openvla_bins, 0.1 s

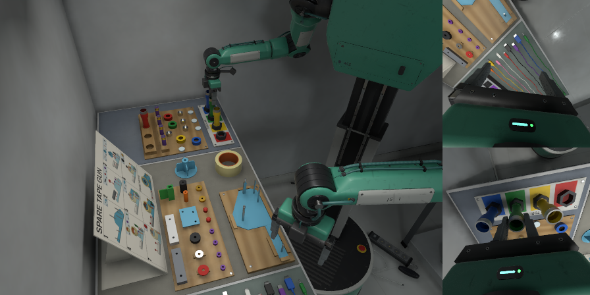R -39 -221 1504, -1 76 65, 29 63 -72, 34. L 180 232 764, 0 75 66, 82 37 -42, 110. Base. Camera 929, 1 -75 -66

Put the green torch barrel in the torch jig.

128 130 129 128 128 128 64 128 128 128 128 128 128 255 128 128 128
